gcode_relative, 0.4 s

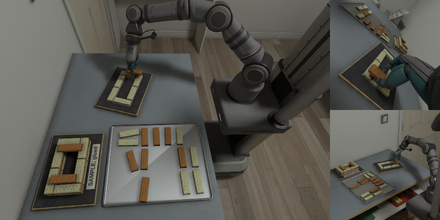R 570 -67 60, 1 4 -100, 29 96 4, 11, tips 13 23 104, 13 55 105, 5 38 53. Base. Camera 498 519 631, -8 -55 -83, -100 6 6

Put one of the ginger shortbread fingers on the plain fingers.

G91 G1 X0.4 Y-1.2 Z-4.5 A0.0 B0.0 C0.0 S0.0
